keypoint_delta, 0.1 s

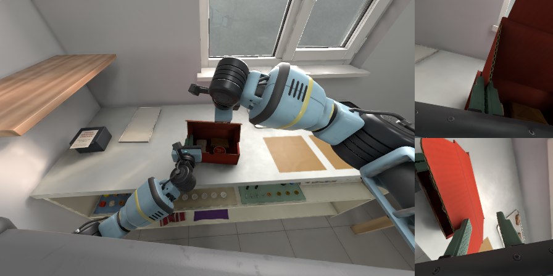R 49 294 409, 3 80 60, 5 -60 80, 44. L -78 443 431, 1 7 100, 100 -4 -1, 2. Base. Head 5 46. Camera 550, 0 72 69, 100 0 0

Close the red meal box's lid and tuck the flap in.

R499520496500508482500507496 L500498501494503500503502500 B500500500 E500499
